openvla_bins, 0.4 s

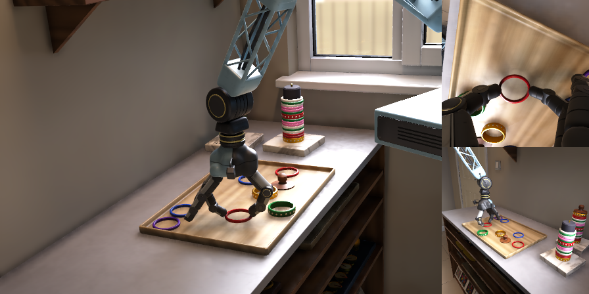R 40 158 1485, 7 94 32, -99 2 16, 52, tips 0 -39 163, 30 114 166, 0 36 167, -30 111 168. Camera 671, -8 -94 -33

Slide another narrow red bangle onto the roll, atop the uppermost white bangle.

128 122 126 128 128 127 62 128 131 127 128 120 132 128 125 127 128 122 131
